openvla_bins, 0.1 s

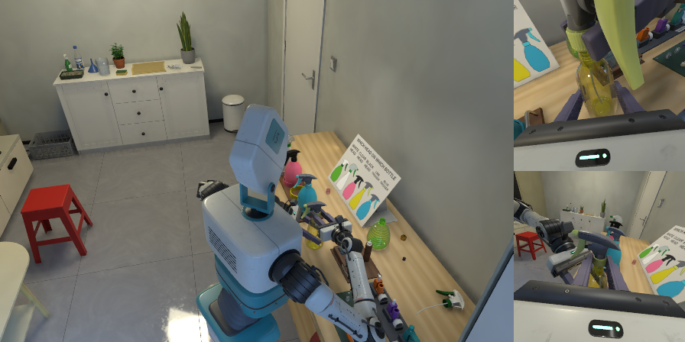R 254 179 1565, -35 -36 87, 93 -22 28, 31. L 273 283 1634, 82 56 14, -25 56 -79, 69. Base. Camera 1239, -2 -82 -57

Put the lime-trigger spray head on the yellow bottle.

128 130 129 128 128 128 50 128 128 128 128 128 128 128 128 128 128
